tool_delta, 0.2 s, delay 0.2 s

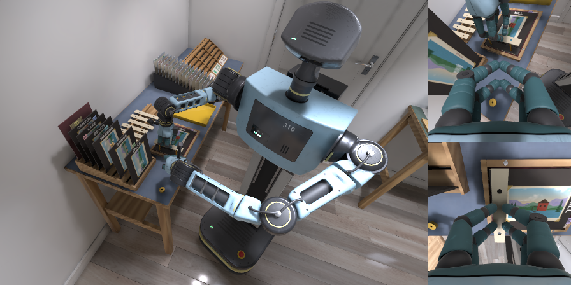R -139 791 698, 0 100 0, 31 0 95, 7, tips 19 -12 130, 19 12 129, -19 11 130, -19 -12 130. L -94 728 546, -26 66 71, 96 23 14, 0, tips 19 6 130, 19 -7 131, -19 -6 130, -19 7 130. Base. Camera 1667, 8 73 67, 99 -11 0

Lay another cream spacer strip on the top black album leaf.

R501492511500500500493t500504499i500492497m500491496r500509497 L500500500t500498499i500504499m500504499r500496499 B500500500
